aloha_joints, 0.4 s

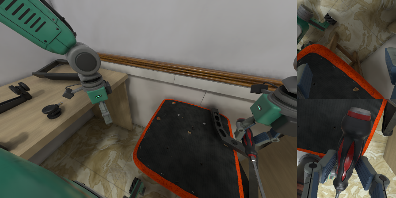R joints 125 39 71 125 114 78 -100, 365 -173 845, 0 0 -100, -1 -100 0, 30. L joints 170 16 4 141 -32 -33 173, 306 307 808, 0 0 -100, 58 81 0, 99. Torso joints 102. Base. Head 23 40. Camera 120 33 1115, 70 30 -65, 39 -92 0
[2.964, 0.284, 0.064, 2.464, -0.557, -0.581, 3.017, 0.85, 2.187, 0.677, 1.231, 2.188, 1.998, 1.364, -1.752, 0.25, 0.102, 0.000, 0.000, 0.000, 0.401, 0.700]

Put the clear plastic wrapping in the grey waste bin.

[2.957, 0.281, 0.060, 2.467, -0.560, -0.570, 3.016, 0.85, 2.185, 0.676, 1.228, 2.191, 1.993, 1.359, -1.749, 0.00, 0.059, 0.000, 0.000, 0.000, 0.401, 0.700]
